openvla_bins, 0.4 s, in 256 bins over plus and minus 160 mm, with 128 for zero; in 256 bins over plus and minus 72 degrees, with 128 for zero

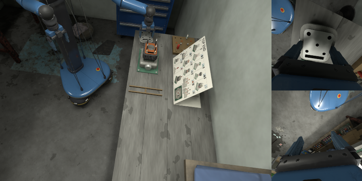R -494 -306 1132, 0 56 83, 62 -65 44, 94. L 88 -462 1444, -8 51 86, 99 -3 11, 94. Base. Camera 1046, 8 -51 -86

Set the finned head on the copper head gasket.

128 128 128 128 128 128 255 128 128 128 128 128 128 207 128 128 128
